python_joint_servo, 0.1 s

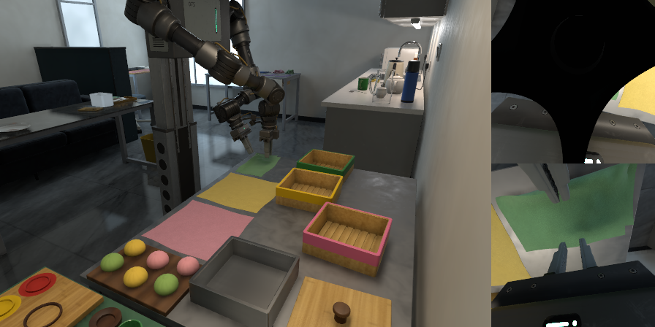R joints 56 -14 -104 49 -64 -21 -42, 433 60 58, 0 0 -100, -25 97 0, 24. L joints 24 5 -106 86 83 -86 36, 348 40 60, 47 12 -88, 25 -97 0, 3. Torso joints 945. Base. Camera 1158 -1051 548, -56 73 -38, 80 61 -1
right.servo_j([0.985, -0.239, -1.818, 0.857, -1.116, -0.358, -0.738])
right.gripper.move(0.024)
left.servo_j([0.413, 0.083, -1.844, 1.510, 1.452, -1.503, 0.622])
left.gripper.move(0.003)
torso.move(0.945)
base.move(0.000, 0.000, 0.000)

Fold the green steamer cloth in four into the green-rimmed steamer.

right.servo_j([0.975, -0.247, -1.827, 0.830, -1.100, -0.351, -0.755])
right.gripper.move(0.046)
left.servo_j([0.388, 0.099, -1.798, 1.508, 1.345, -1.473, 0.687])
left.gripper.move(0.043)
